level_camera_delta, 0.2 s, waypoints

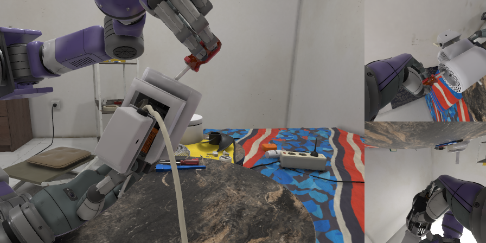R -60 135 343, 72 -70 2, 22 26 94, 75, tips 24 4 124, 21 95 125, 4 94 125, -13 93 122. L 23 -20 358, 66 71 23, -17 -16 97, 19, tips 15 -30 124, 23 -64 125, 6 -63 124, -10 -43 55. Camera 375, 0 23 97, 100 -2 0

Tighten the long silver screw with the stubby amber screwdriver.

R500498500501499500485t496558482i500461497m500480498r501492500 L480491506500478464485t501485495i500510497m500506498r500501501
